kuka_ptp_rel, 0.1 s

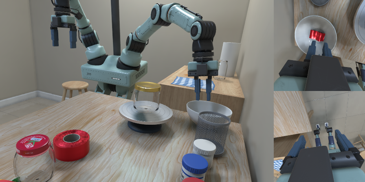R joints -33 27 2 84 -23 74 41, 363 9 979, 0 0 -100, 0 -100 0, 94. L joints 38 37 -10 52 -5 59 -44, 364 636 853, 11 17 -98, 1 -98 -17, 24. Torso joints 275. Camera 1033 670 1050, -88 -38 -29, -41 91 6

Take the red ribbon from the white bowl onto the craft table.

L: PTP_REL {A1 0.39, A2 0.70, A3 0.23, A4 0.11, A5 0.13, A6 -0.86, A7 -0.63}
